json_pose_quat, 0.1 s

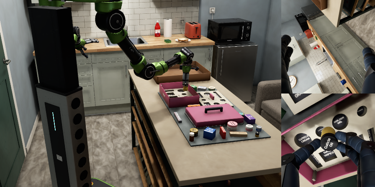R 677 -365 118, -1 -1 -100, -92 -39 1, 24, tips 0 -21 145, 12 21 147, -12 21 147. L 499 350 314, 89 -10 -45, -37 45 -82, 126, tips 0 75 145, 12 -74 147, -12 -74 147. Base. Camera -1055 -1222 827, 75 54 -38, 58 -82 -2
{"right": {"position": [0.677, -0.365, 0.118], "rotation": [0.006, 0.833, -0.553, -0.003], "gripper": 0.024, "thumb": [0.000, -0.021, 0.145], "index": [0.012, 0.021, 0.147], "middle": [-0.012, 0.021, 0.147]}, "left": {"position": [0.499, 0.350, 0.314], "rotation": [0.423, -0.424, 0.739, -0.309], "gripper": 0.126, "thumb": [0.000, 0.075, 0.145], "index": [0.012, -0.074, 0.147], "middle": [-0.012, -0.074, 0.147]}, "base": [0.000, 0.000, 0.000]}

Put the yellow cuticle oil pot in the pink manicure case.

{"right": {"position": [0.693, -0.348, 0.090], "rotation": [0.000, 0.843, -0.538, 0.000], "gripper": 0.010, "thumb": [0.000, -0.013, 0.143], "index": [0.012, 0.015, 0.145], "middle": [-0.012, 0.014, 0.145]}, "left": {"position": [0.499, 0.350, 0.315]}}
